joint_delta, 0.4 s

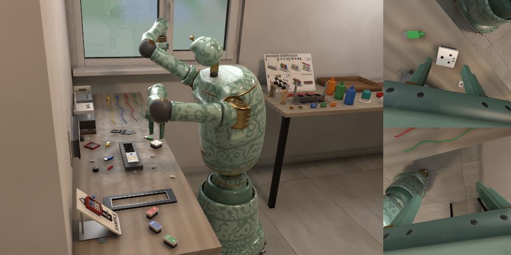R joints 134 10 64 101 11 129 13, 254 -570 296, 0 0 -100, 0 -100 0, 110. L joints 112 2 -94 108 126 -102 -11, 383 -59 68, 1 0 -100, -54 84 0, 59. Torso joints 192. Base. Camera 714 1463 789, -29 -87 -40, -95 29 5

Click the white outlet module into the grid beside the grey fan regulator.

L459498476497446517494500
